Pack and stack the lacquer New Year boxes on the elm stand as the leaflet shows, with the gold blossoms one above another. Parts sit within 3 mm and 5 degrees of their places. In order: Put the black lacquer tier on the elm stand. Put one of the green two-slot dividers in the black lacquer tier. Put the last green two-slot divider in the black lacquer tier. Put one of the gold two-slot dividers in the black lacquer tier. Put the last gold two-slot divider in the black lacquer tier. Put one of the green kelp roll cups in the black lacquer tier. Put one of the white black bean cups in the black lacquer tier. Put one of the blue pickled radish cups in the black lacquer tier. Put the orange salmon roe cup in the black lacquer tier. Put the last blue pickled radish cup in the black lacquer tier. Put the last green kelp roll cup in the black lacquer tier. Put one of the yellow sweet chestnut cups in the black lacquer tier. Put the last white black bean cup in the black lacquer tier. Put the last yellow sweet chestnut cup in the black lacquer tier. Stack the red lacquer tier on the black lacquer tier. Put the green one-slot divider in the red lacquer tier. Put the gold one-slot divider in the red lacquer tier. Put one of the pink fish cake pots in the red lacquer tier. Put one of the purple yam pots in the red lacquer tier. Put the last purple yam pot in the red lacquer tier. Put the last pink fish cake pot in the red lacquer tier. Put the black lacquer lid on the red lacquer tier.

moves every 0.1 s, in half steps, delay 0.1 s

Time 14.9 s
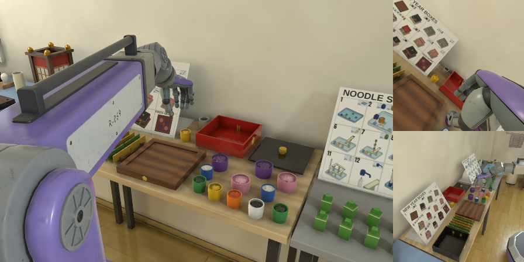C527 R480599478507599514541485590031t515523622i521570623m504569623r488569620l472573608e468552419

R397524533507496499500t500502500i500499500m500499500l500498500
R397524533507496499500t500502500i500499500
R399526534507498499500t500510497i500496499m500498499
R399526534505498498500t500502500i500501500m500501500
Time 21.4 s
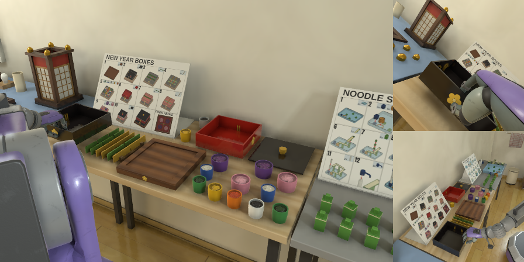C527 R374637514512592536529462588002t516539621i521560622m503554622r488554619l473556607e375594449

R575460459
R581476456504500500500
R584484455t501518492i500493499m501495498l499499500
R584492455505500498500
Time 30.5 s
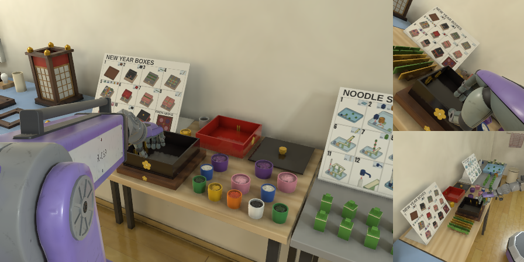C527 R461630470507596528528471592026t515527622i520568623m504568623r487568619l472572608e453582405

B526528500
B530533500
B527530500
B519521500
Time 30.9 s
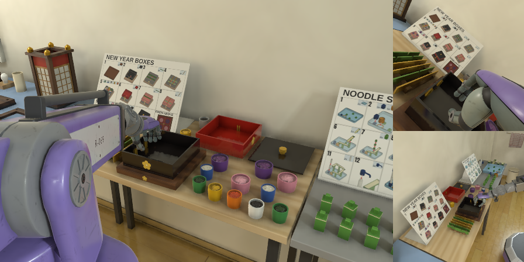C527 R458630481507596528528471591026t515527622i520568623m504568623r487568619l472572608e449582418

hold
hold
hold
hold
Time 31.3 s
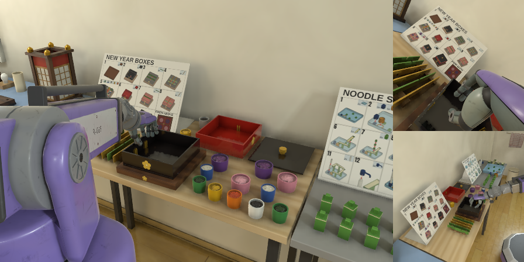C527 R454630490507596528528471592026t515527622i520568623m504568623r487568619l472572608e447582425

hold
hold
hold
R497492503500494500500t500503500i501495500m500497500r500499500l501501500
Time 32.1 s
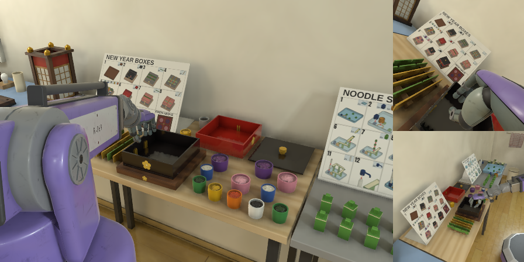C527 R452629492504596527521473594017t515531622i521562622m504563623r487565619l473570608e447581427

R465502530493462501500t499500500i500502501m500500499r500500501l500505500
R462506531493462501500t499500500m500499500r500499500l500503500
R462506531494462499500t500508497i500498499m500497499r500499500l500499500
R462508531494462499500t500500501i500499500m500500501l500503500
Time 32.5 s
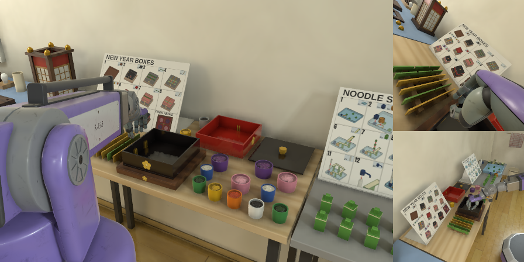C527 R444630498498598522496478598013t515534621i521562623m504561622r487563620l473569608e449580436

R462508531494460499500t500498501m500501500l500496500
R459508532493460501500
R459510532494462499500m500501500l500497500
R462512531492462499500l500499500
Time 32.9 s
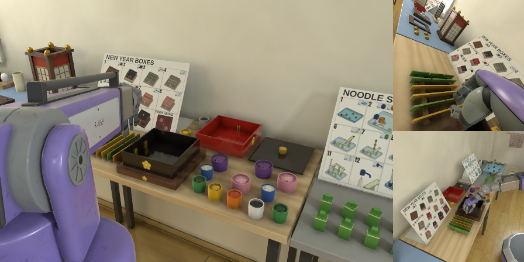C527 R435632504494599516469483594012t515534622i521561623m504561623r487562619l473565608e449580447

R463512529493462497500
R460510530495462498500
R460510530495462498500l500499500
R460512530494462495500
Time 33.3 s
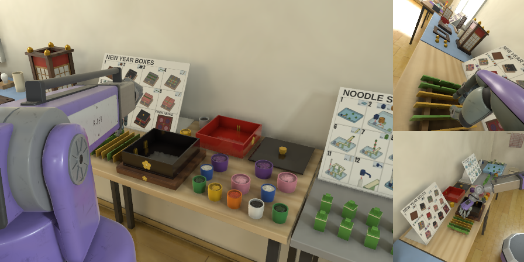C527 R427635511494599509444489582013t515533622i521561623m504562623r487562619l473565608e448582461

R460514530494462495500
R460514530495462496500
R460514530495464496500
R461514528496464494500
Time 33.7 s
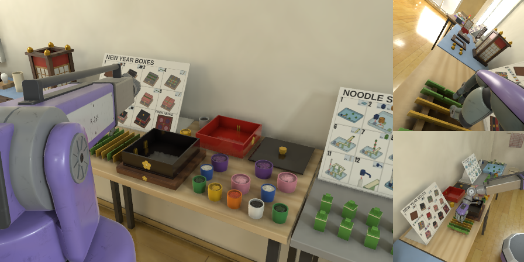C527 R418638517496600503424495564013t515533622i521561623m504562623r487562619l473564608e444583476

R464514526498466495500
R474510519498474495500
R481506513499482497500
R489502506
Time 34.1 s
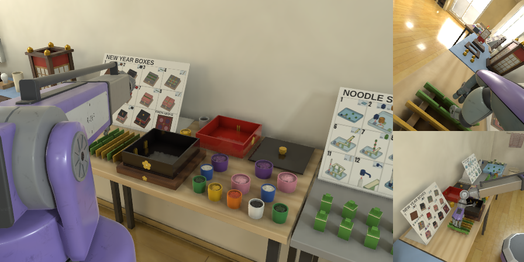C527 R411641522499600501411499546013t515533622i521561623m504562623r487562619l473564608e439585489

hold
R501498498500500500500
hold
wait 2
R501512498
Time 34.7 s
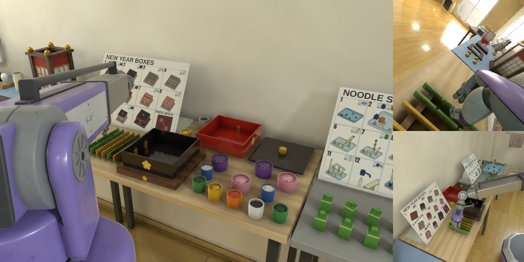C527 R409642524500600500409500541013t515533622i521561623m504562623r487562619l473564608e437586491

R500526500
R500530500
R500524500
R501514498
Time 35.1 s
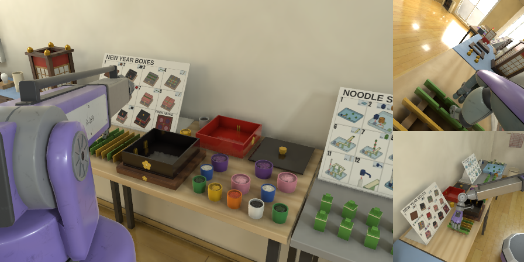C527 R409646524500600500409500541013t515533622i521561623m504562623r487562619l473564608e437590492

hold
hold
hold
Rt500503500i500496499m500497500r500497500l500492499
Rt500505500i500495499m500495500r500495500l500490499
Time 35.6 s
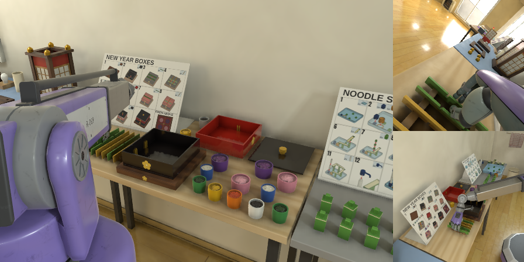C527 R409649524500600500409500541013t515534622i521561623m504562623r487562619l473564608e437592492

Rm500495500l500492499
Rt500504500i500501500m500495500r500495500
Rt500504500i500498500m500495500r500495500
Rt500504500i500497499m500495500r500495500l500499500
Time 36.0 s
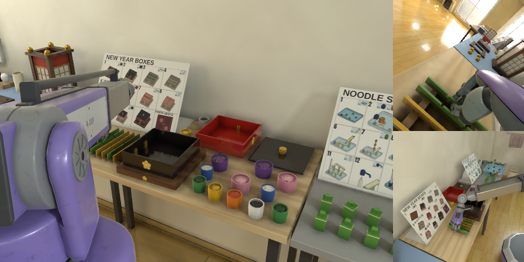C527 R409649524500600500409500541003t515538622i521557622m504556623r487557619l473554607e437592492

Rt500499500i500501501m500500499
Rt500500499i500502500m500501499
Rt501507497i500499500m500497499r500497500l500498500
Rt501512496i500496499m500495499r500498499
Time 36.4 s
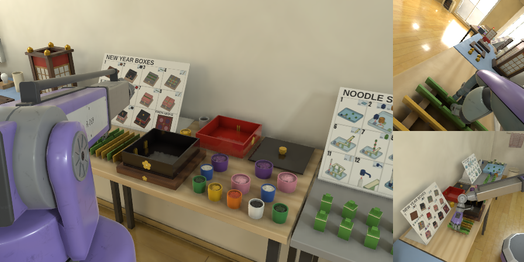C527 R409649524500600500409500541004t515538622i521558622m504555623r487553620l473553607e437592492

Rt501514495i499495498
Ri499496499m501495498r501496499
Rt501512496r501497499
Rt501511496
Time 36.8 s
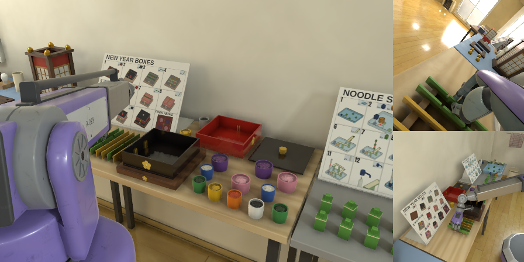C527 R409649524500600500409500541000t515541622i521556621m504554624r487553620l473552607e437592492

R501488498r501496498
R501472498m500494497
R504450495500502500500
R510432493500506500500
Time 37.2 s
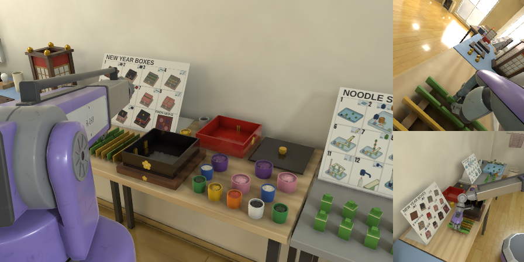C527 R409646524500600500409500541000t515540622i520556621m504554623r488552620l473552607e437590492

R518426490500514500500r499500500
R530434487500524500500
R540448483500532500500
R547460479500534500500
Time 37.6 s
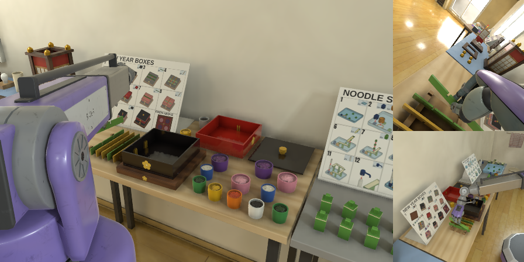C527 R413633523500600500413500550000t515540622i520556621m504553623r487551619l473552607e440578487

R547472477500536500500
R549480478500538500500
R548484480500536500500
R548486480500536500500
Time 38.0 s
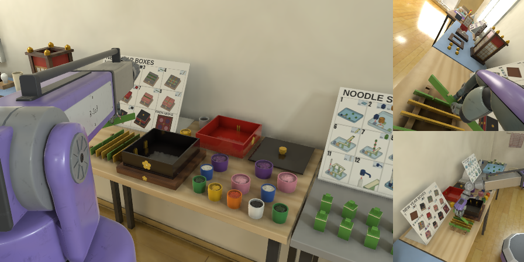C527 R423627519500600500429500571000t515540622i520556621m504553623r487551619l473552607e445573477

R549490478501538498500
R547492477501538498500
R549494478501536498500
R549496478500536500500
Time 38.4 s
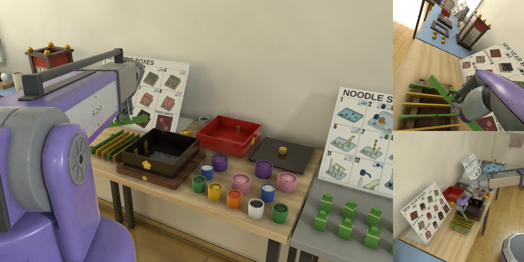C527 R433625515500600500451500587000t515540622i520556621m504553623r487551619l473552607e449571468

R549498478500536500500
R548498480501538498500
R548498480501538498500
R547498477501536498500t499511495m500496498r501499500
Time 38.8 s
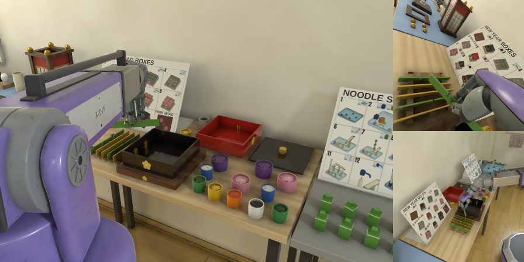C527 R442625512500600500472500596000t515540622i520556621m504553623r487551619l473552607e452570460

R549500478500536500500
R549500478500538500500
R549500478499538497500
R547500477499536497500
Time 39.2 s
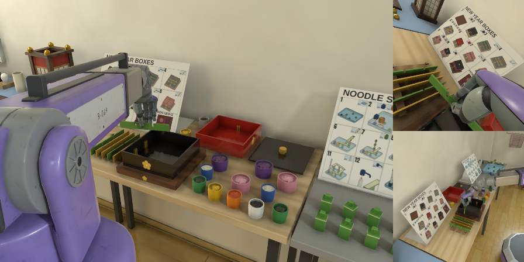C527 R452625508499600500499500600000t515540622i520556621m503553623r488551619l473552607e455571454

R547502479500536500500
R548502480500538500500
R548504480501536498500
R546504481499534497500
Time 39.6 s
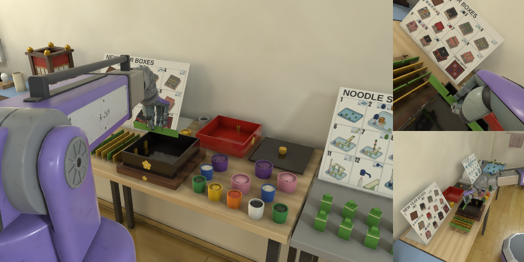C527 R463626503499600500529500596000t515540622i520556621m503553623r488551619l473552607e457571451

R539506482499530497500
R527506488500522500500
R518504490500512500500
R509502495498506499500
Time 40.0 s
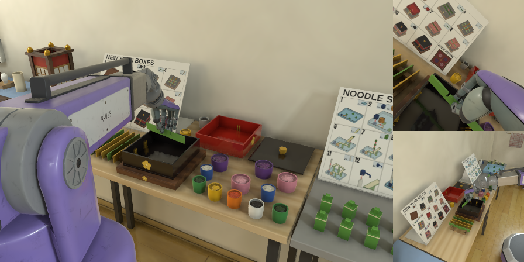C527 R471627500500600500548500588000t515540622i520556621m503553623r488551619l473552607e458572449

hold
hold
hold
R502512496501500503500t500517493i500492498m501494497r500498499
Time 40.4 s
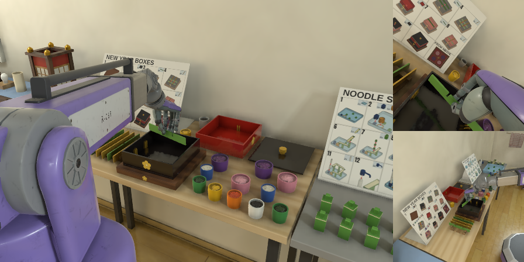C527 R472628500500600499551501586000t515540622i520556621m503553623r488551619l473552607e458573450

R502526496499500506500t501521490i500490496m501492496
R502536496i500490497
R501534498499496502500t501521490i500489496
R501522498500482500500
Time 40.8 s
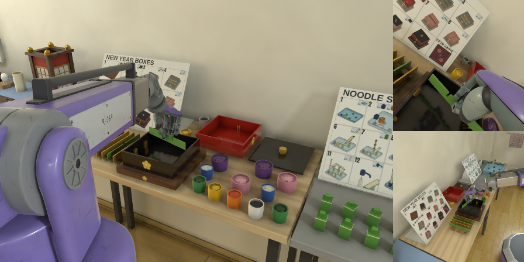C527 R472633500497600499551502586000t515541622i521556621m504553623r488550619l473552607e460577450

R501510498500468500500
R502500496500462500500
R500498496500466500500
R499498497502480501500
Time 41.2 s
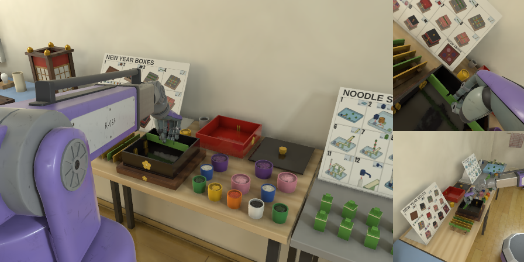C527 R472636500498600498537503593000t515541622i522556621m504553623r487550619l473552607e463579449

hold
R501498498499498502500
hold
hold
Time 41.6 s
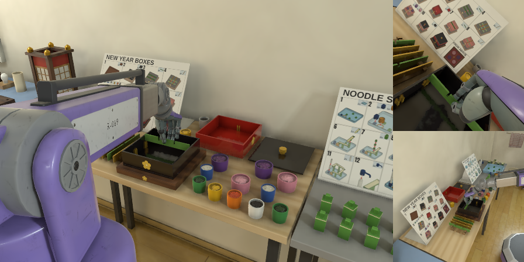C527 R472636499498600498525502597000t515541622i522557621m504553623r488550619l473552607e465579448

R502498496
R502500496503498499500
R500502496
R500502496
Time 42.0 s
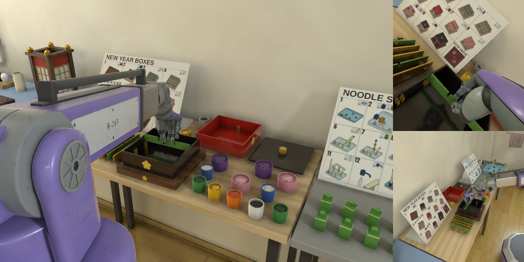C527 R472636499498600498524503597000t515541622i522556621m504553623r487550619l473552607e466580448

R500502496
R501502498
R503502499
R502502501
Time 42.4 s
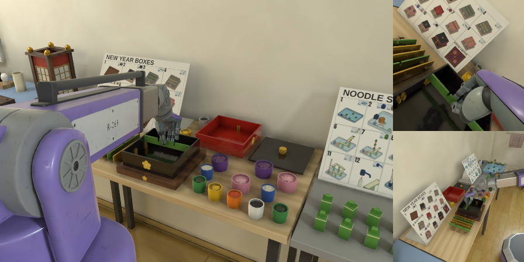C527 R471637499498600499524502597000t515541622i522556621m504553623r487550619l473552607e466580448

R502500501
R502500501
R501502498
R500504496
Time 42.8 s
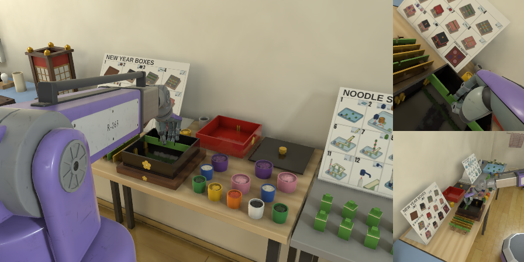C527 R472638499498600498524502597000t515541622i522556621m504553623r487550619l473552607e466581448

Rt500520490m501491496
hold
hold
R501506498
R501514498
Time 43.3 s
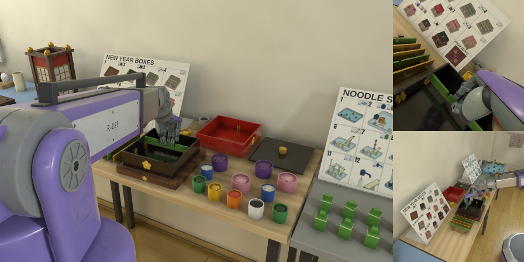C527 R472639499498600499524502597000t515541622i522556621m504553623r487550619l473552607e466582448

R501518498
R501516498
R501512498
R501510498
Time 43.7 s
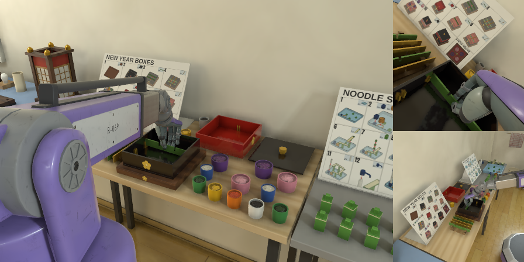C527 R472642499498600498524502597000t515541622i522556621m504553623r488550619l473552607e466585448

hold
hold
Rt499515494i499492498m501493497
R501500498t500505498i500497499m500498499r500499500
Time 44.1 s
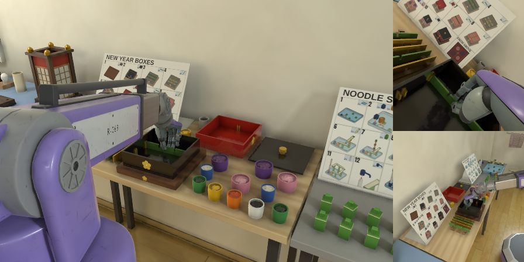C527 R472644499498600499524502597000t515541622i522556621m504553623r488550619l473552607e466586448

Rt500499500i500501500m500501500r500501500
Rl500501500
Ri500502500m500501500r500502500l500502500
Rt500500499i500501500m500501500r500502500
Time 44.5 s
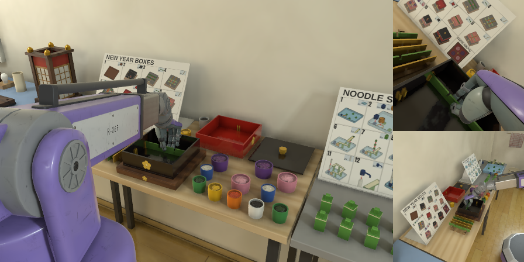C527 R472644499498600499524502597002t516539622i522558622m504554623r487551619l473552607e466586448

Rt500497500i500504500m500503500r500503500l500504501
Rt500496500i500504500m500504500r500504500l500504501
Rt500496500m500504500r500504500l500504501
Rt500496500i500504501m500505500r500507500l500506500
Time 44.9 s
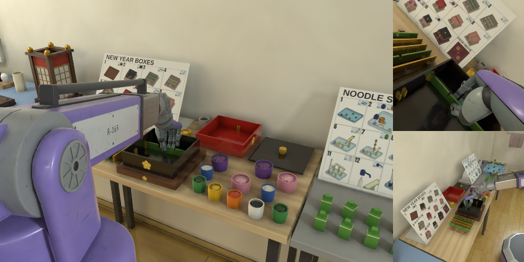C527 R472644499498600498524502597007t515537622i522561622m504557623r487554619l473556607e466586448

R501494498i500504501r500507500l500506500
R501480498
R499464497i499501500l499504500
R494448499500494500500i499499500l499504500
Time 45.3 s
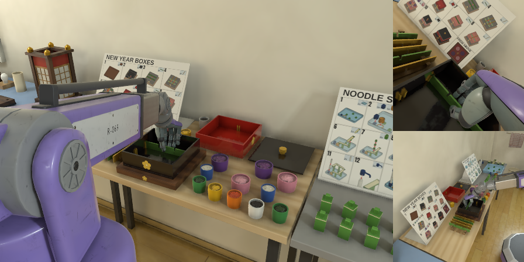C527 R472643499498600498524502597015t515533622i522566623m504562623r487562619l473562608e466585448

R487440505500488500500l499504500
R474448510500482500500i500498500l500501500
R464462512500474500500i500497500l500499500
R456476515500468500500
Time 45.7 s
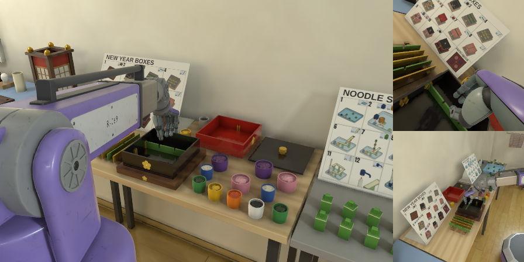C527 R470633500498600498518502598015t515533622i521565623m504562623r487562619l472566608e465576449

R451486517500464500500
R448494518502464501500
R448498518502464501500
R450500519502462501500
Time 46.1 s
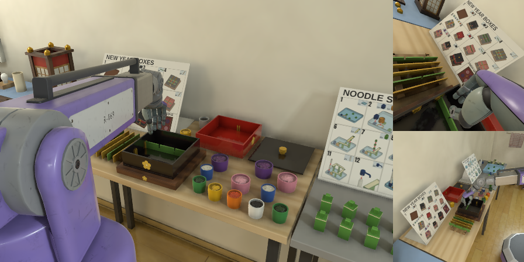C527 R460629504500600498495502600014t515533622i521562623m504562623r487562619l472565608e461573453

R450502519500462500500
R448506518499462502500
R448508518501464503500
R448508518501464503500
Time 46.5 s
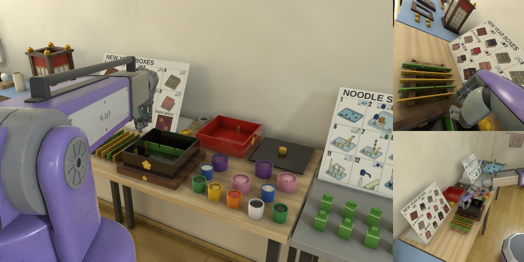C527 R447630508501600498465502594014t515533622i521562623m504562623r487562619l472565608e458574460

R448508518502464501500
R448510518502464501500
R451512517502462501500
R451512517500462500500
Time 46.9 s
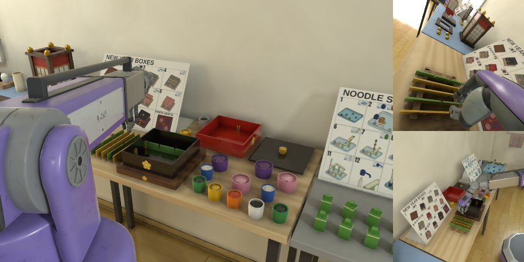C527 R436632513501600499442501581014t515533622i521562623m504562623r487562619l472565608e454577468

R448512518499464502500
R448514518501464503500
R450516519502464501500
R451518517500466500500
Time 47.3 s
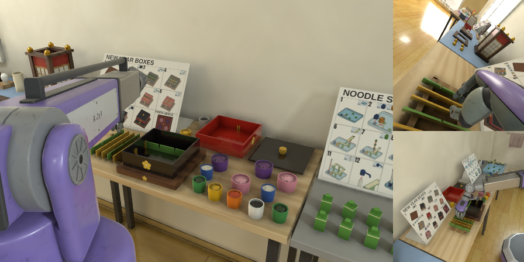C527 R427635516501600499424501566014t515533622i521562623m504562623r487562619l472565608e448580478

R456518515499468502500
R469520510501476503500
R480518506502484501500
R488512501
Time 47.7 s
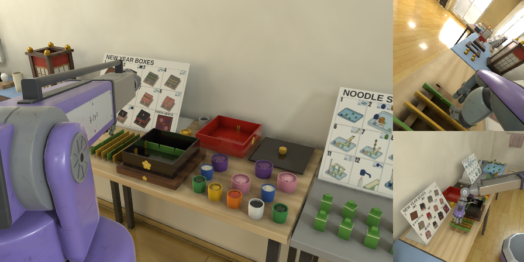C527 R416640520500600500410500544014t515533622i521562623m504562623r487562619l472565608e443584487

R496504500500498500500
hold
hold
R501512498t500501500l500499500
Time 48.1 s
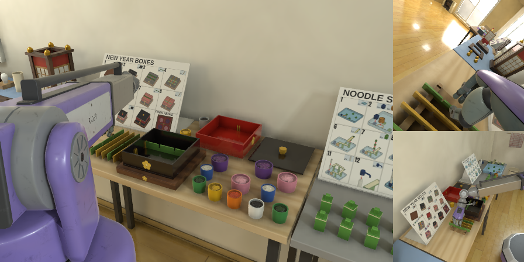C527 R415642521501600500409500541014t515533622i521562623m504562623r487562619l472565608e442586488

R501526498
R501530498
R501526498
R501514498
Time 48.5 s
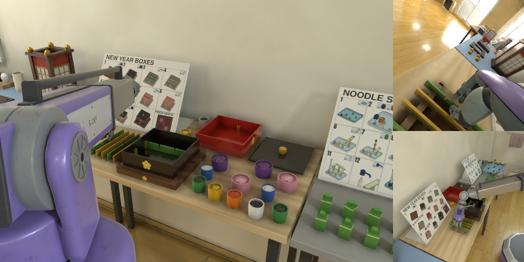C527 R415646521500600500409500541013t515534622i521562623m504562623r487562619l472564608e442590488

R501504498
hold
hold
Rt500503500i500496499m500495499r500498500l500493499
Rt500504500i500495499m500494500r500496500l500492499
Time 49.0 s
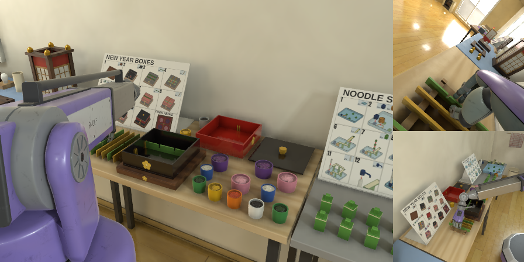C527 R415649521500600500409500541013t515534622i521562623m504562623r487562619l472564608e442592489

hold
Rt499504500i501500500m500495500r500496500
Rt499504500i500499500m500495500r500496500
Rt500504500i500496499r500496500
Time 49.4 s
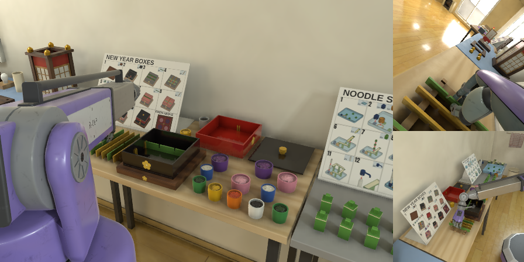C527 R415649521500600500409500541004t515538622i521558622m504556623r487558619l472556607e442592488

Rt500499500i500495499m500499500r500496500
Ri500495499r500496500
Rt500506498i500499500m501496499r500494500l500497500
Rt501512496i500499500m501495498l500494499
